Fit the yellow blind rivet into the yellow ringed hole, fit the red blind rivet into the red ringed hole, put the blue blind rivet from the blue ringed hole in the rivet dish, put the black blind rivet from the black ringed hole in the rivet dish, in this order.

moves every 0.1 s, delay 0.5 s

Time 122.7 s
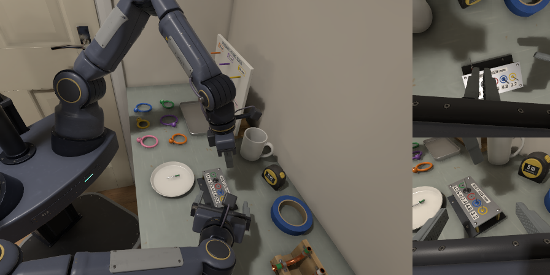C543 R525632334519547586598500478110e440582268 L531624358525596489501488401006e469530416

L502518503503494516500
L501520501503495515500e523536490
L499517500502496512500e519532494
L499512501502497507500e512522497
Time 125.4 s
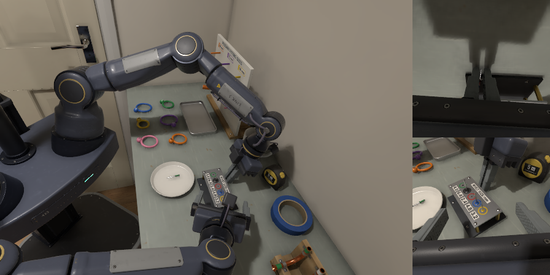C543 R525632334519547586598500478110e440582268 L533646361464593490526500404006e495566412

hold
hold
hold
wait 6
L498498499
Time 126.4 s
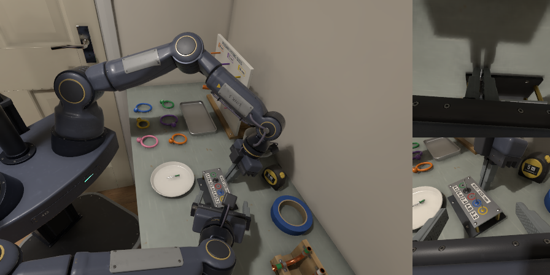C543 R525632334519547586598500478110e440582268 L533646362464593490526500404000e495566412

L498495499500500500508
L497491499499499503500e503507501
L496489499498497507500e505514502
L496491499498497509500e504515500
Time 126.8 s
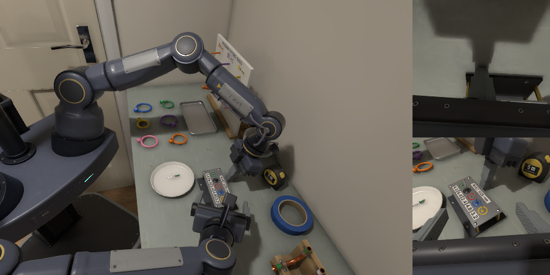C543 R525632334519547586598500478110e440582268 L533646362464593490526500404000e495566412

L495493498498497508500
L496496499499498505500
hold
hold
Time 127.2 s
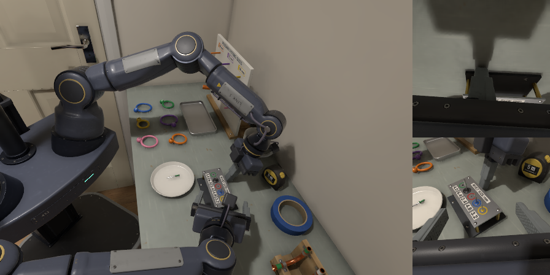C543 R525632334519547586598500478110e440582268 L533644361462592489527499404000e495566412

L499499500500500500500
hold
hold
L499503500
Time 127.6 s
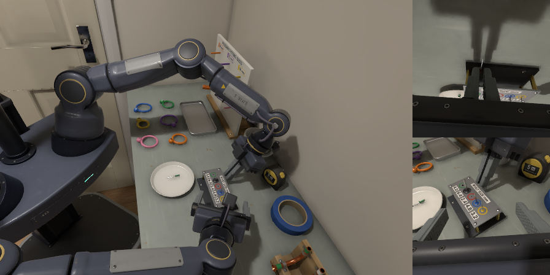C543 R525632334519547586598500478110e440582268 L532642361453587484531500405006e496570413

L500507500500501500500
L500508500
L499507499
L499505500
L499504500
hold
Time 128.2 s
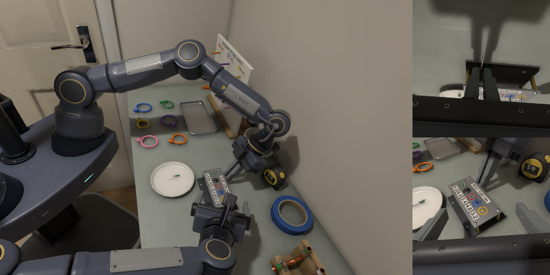C543 R525632334519547586598500478110e440582268 L532642361453587484531500405006e496571412

hold
L498501500500500500497
hold
hold
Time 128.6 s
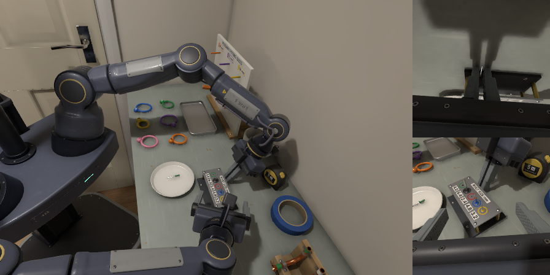C543 R525632334519547586598500478110e440582268 L532646361452587485530500405006e497573412

hold
hold
hold
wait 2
L500499499
